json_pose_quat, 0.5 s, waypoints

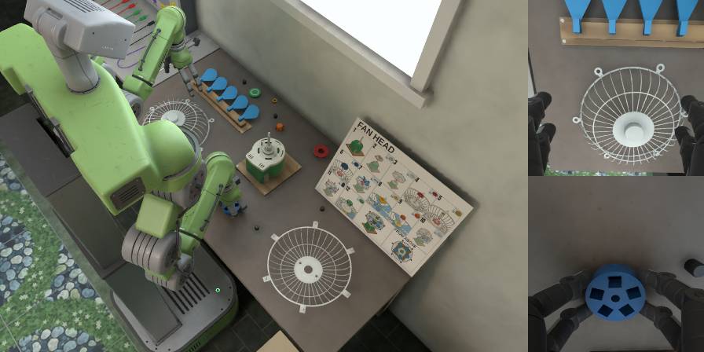R 270 -116 19, 9 0 -100, -1 100 0, 43, tips 19 -30 146, 18 29 146, -18 30 146, -18 -31 146. L 420 322 167, 0 0 -100, 0 -100 0, 126, tips 18 74 147, 18 -74 147, -18 -74 147, -18 74 147. Base. Camera -127 -734 1350, 35 40 -84, 75 -66 0
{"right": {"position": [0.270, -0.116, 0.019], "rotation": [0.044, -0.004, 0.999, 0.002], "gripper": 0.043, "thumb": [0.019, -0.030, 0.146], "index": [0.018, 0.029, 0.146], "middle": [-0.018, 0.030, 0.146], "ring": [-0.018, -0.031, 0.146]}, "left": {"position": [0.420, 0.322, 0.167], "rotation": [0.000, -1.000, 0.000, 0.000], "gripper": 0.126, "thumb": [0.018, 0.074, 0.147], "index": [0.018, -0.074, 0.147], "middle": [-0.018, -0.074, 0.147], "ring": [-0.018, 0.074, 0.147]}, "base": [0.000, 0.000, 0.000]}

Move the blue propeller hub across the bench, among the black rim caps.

{"right": {"position": [0.269, -0.116, 0.019], "gripper": 0.052, "thumb": [0.019, -0.035, 0.146], "index": [0.018, 0.034, 0.147], "middle": [-0.018, 0.035, 0.146], "ring": [-0.018, -0.036, 0.147]}, "left": {"rotation": [0.000, -1.000, 0.000, 0.001]}}
